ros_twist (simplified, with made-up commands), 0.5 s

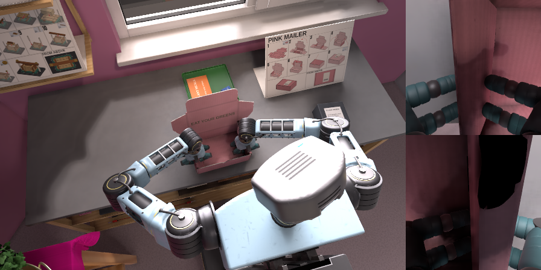R 410 -82 775, 0 -7 -100, 2 -100 7, 3, tips 19 -8 107, 19 11 109, -19 12 109, -19 -8 108. L 405 142 809, 1 -7 -100, 3 -100 7, 23, tips 19 19 108, 19 -20 107, -19 -20 107, -19 17 107. Base. Camera -7 205 1956, 41 -9 -91, -24 -97 -1

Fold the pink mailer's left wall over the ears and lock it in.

right_twist: {linear: {x: 0.000, y: -0.001, z: 0.000}, angular: {x: 0.00, y: 0.00, z: 0.00}}
right_gripper: {position: 0.000}
right_thumb: {thumb_x: 0.000, thumb_y: 0.000, thumb_z: 0.000}
right_index: {index_x: 0.000, index_y: 0.000, index_z: 0.000}
right_middle: {middle_x: 0.000, middle_y: 0.000, middle_z: 0.000}
right_ring: {ring_x: 0.000, ring_y: 0.000, ring_z: 0.000}
left_twist: {linear: {x: -0.001, y: 0.011, z: -0.029}, angular: {x: 0.06, y: 0.01, z: 0.00}}
left_gripper: {position: 0.013}
left_thumb: {thumb_x: 0.000, thumb_y: -0.011, thumb_z: -0.005}
left_index: {index_x: 0.000, index_y: 0.016, index_z: -0.007}
left_middle: {middle_x: 0.000, middle_y: 0.016, middle_z: -0.007}
left_ring: {ring_x: 0.000, ring_y: -0.012, ring_z: -0.005}
cmd_vel: {linear: {x: 0.000, y: 0.000}, angular: {z: 0.000}}
